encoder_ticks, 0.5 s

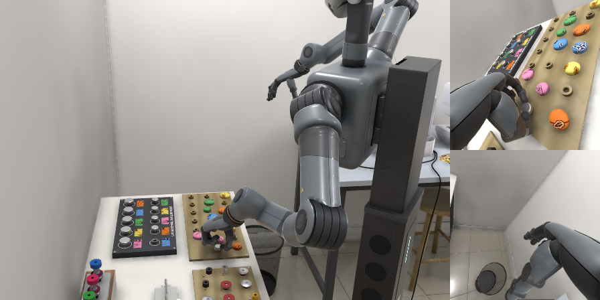R joints 19 140 -52 123 -34 14 156, 444 -413 306, 0 0 -100, 100 0 0, 96, tips 17 -13 122, 29 106 123, 6 107 125, -18 107 121. L joints -33 51 -36 127 -20 -49 67, 324 237 12, 0 0 -100, -100 -8 0, 8, tips 17 -29 107, 25 -62 109, 6 -44 72, -13 -40 64. Torso joints 689. Base. Camera -337 1243 818, 50 -78 -37, -84 -54 2
2259,3639,1456,3442,1664,2209,3819,96,17,-13,122,29,106,123,6,107,125,-18,107,121,1677,2623,1644,3498,1820,1486,2811,8,17,-29,107,25,-62,109,6,-44,72,-13,-40,64,689,0,0,2048

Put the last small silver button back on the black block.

2255,3638,1461,3441,1664,2209,3822,96,17,-13,122,29,106,124,6,107,125,-18,107,121,1704,2676,1694,3567,1928,1433,2774,0,19,-41,102,24,-51,103,6,-44,66,-13,-42,58,688,0,0,2048
